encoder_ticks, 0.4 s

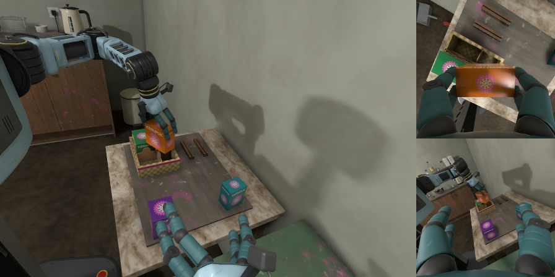R joints 38 37 -16 80 -57 92 -139, 503 -162 1055, -10 98 -16, 93 4 -36, 112, tips 19 -66 131, 19 66 131, -19 66 131, -19 -66 131. L joints 88 73 -87 131 -103 94 13, 404 283 958, 17 16 -97, 72 -70 1, 93, tips 19 55 133, 19 -55 133, -19 -56 133, -19 56 133. Torso joints 678. Base. Camera 452 -352 1360, 16 80 -57, 99 -13 10
2481,2471,1862,2956,1399,3095,464,112,19,-66,131,19,66,131,-19,66,131,-19,-66,131,3054,2876,1060,3536,878,3121,2198,93,19,55,133,19,-55,133,-19,-56,133,-19,56,133,678,0,0,2048

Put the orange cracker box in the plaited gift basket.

2482,2470,1862,2956,1399,3095,464,112,19,-66,131,19,66,131,-19,66,131,-19,-66,131,3054,3069,1084,3534,902,3039,1780,78,19,43,135,19,-34,135,-19,-34,135,-19,34,136,678,0,0,2048
